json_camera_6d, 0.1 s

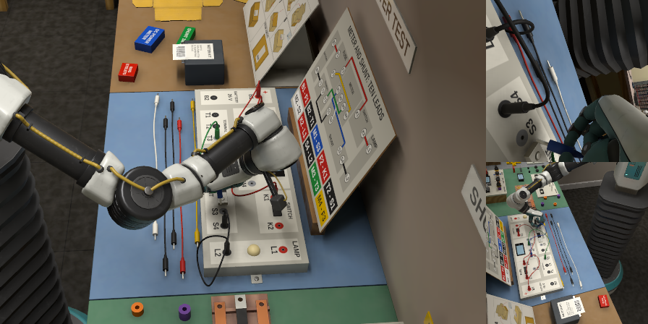R -56 58 1459, -16 27 95, -97 15 -21, 0, tips 17 35 106, 19 56 108, 6 45 63, -11 43 56, -22 42 51. Base. Camera 1131, 3 -72 -69
{"arm": {"position": [-0.056, 0.058, 1.459], "rotation": [0.201, 0.950, -0.237, -0.966, 0.152, -0.208], "gripper": 0.000, "thumb": [0.017, 0.035, 0.106], "index": [0.019, 0.056, 0.108], "middle": [0.006, 0.045, 0.063], "ring": [-0.011, 0.043, 0.056], "little": [-0.022, 0.042, 0.051]}, "base": [0.000, 0.000, 0.000]}

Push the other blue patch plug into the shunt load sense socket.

{"arm": {"position": [-0.056, 0.065, 1.470], "rotation": [0.208, 0.951, -0.230, -0.965, 0.160, -0.209], "gripper": 0.000, "thumb": [0.019, 0.044, 0.102], "index": [0.021, 0.047, 0.103], "middle": [0.006, 0.045, 0.063], "ring": [-0.011, 0.043, 0.055], "little": [-0.022, 0.042, 0.051]}, "base": [0.000, 0.000, 0.000]}
